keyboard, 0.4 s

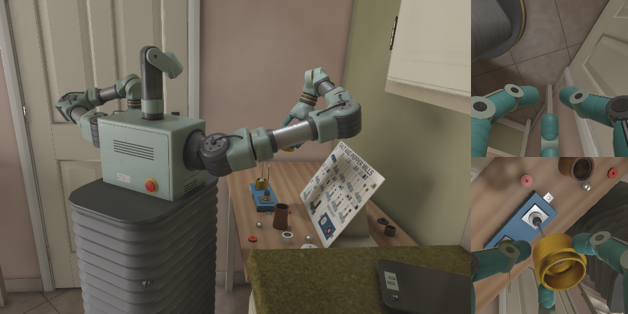R 218 337 1157, -29 95 -12, -88 -32 -35, 48, tips 0 -28 145, 31 14 146, -31 14 146. L -407 420 1370, 0 100 0, -89 0 45, 23, tips 0 20 147, 17 -10 147, -17 -10 147. Base. Camera 605, 1 33 95, 100 -4 0

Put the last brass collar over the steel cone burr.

R> a40 f29 w20 q15 j1 x15
